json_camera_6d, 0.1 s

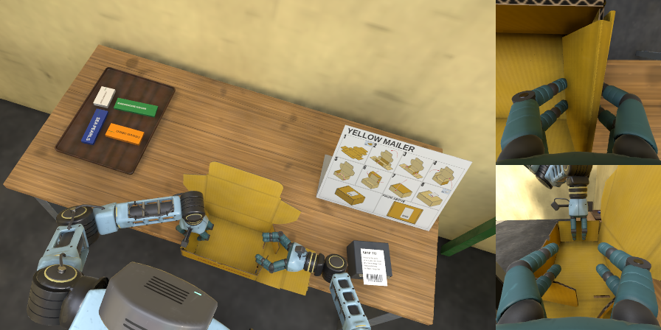R 48 259 1217, -95 -23 21, 31 -82 48, 55, tips 19 -35 131, 19 36 132, -19 36 131, -19 -36 131. L -174 218 1294, -9 47 88, -95 -30 6, 27, tips 18 21 129, 19 -22 129, -19 -22 129, -19 20 129. Base. Camera 2085, 10 -47 -88
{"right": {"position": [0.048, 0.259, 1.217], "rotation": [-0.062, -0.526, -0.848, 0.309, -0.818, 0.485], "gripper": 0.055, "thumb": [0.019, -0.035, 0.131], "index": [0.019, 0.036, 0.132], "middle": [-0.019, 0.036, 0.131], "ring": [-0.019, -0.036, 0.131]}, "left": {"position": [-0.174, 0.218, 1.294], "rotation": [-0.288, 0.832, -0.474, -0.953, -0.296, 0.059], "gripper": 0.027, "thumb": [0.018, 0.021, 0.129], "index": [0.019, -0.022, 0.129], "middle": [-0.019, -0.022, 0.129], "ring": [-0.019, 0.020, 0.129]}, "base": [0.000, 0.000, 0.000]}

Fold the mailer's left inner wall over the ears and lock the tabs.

{"right": {"position": [0.047, 0.259, 1.218], "rotation": [-0.060, -0.526, -0.848, 0.309, -0.818, 0.485], "gripper": 0.056, "thumb": [0.019, -0.036, 0.131], "index": [0.019, 0.036, 0.132], "middle": [-0.019, 0.036, 0.131], "ring": [-0.019, -0.037, 0.132]}, "left": {"position": [-0.177, 0.223, 1.303], "rotation": [-0.287, 0.829, -0.480, -0.952, -0.301, 0.050], "gripper": 0.013, "thumb": [0.018, 0.020, 0.129], "index": [0.019, -0.016, 0.128], "middle": [-0.019, -0.017, 0.128], "ring": [-0.019, 0.014, 0.127]}, "base": [0.000, 0.000, 0.000]}
